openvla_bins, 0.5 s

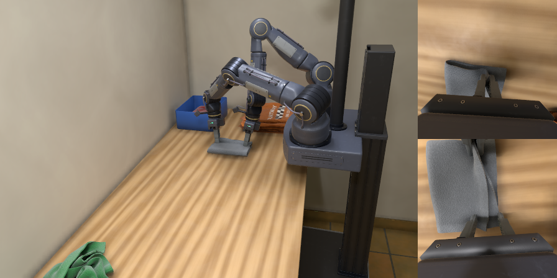R 186 12 1834, -16 88 45, 28 -39 87, 46. L 44 6 1865, 12 95 29, 28 -32 91, 8. Base. Camera 809, -5 -91 -41

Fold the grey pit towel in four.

128 127 129 139 129 125 107 128 128 128 128 128 128 13 128 128 128
